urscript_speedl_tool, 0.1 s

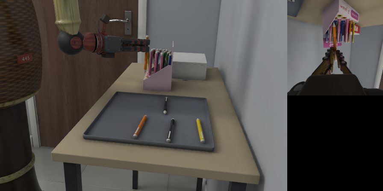R 3 168 1012, 81 12 58, -59 6 81, 9. Base. Camera 347, 1 34 94, 100 -2 0

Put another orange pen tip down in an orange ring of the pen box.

speedl(in_tool([0.032, -0.002, 0.079, 0.18, -0.43, 0.15]), a=5)
rq_move(255)
set_base([0.000, 0.000, 0.00])
